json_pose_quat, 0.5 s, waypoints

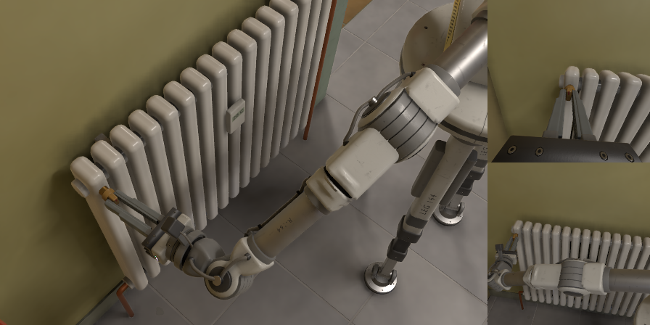R 495 -568 730, -28 -96 -10, -96 28 0, 12. Camera 829 -235 1589, -48 -15 -86, -33 94 2
{"arm": {"position": [0.495, -0.568, 0.730], "rotation": [0.536, 0.446, -0.593, 0.402], "gripper": 0.012}}

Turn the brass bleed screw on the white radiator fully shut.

{"arm": {"rotation": [0.535, 0.448, -0.592, 0.404], "gripper": 0.030}}
